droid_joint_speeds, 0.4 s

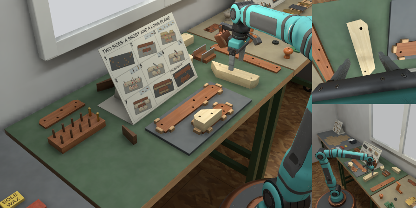R joints 62 -10 113 0 77 -38, 291 -427 933, 0 0 -100, 40 92 0, 84. Base. Camera 340 978 1730, 17 -79 -60, -98 -20 -1

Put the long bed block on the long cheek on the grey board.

[0.00, 0.01, 0.08, 0.00, -0.09, 0.00, 0.23, 0.000, 0.000, 0.000]
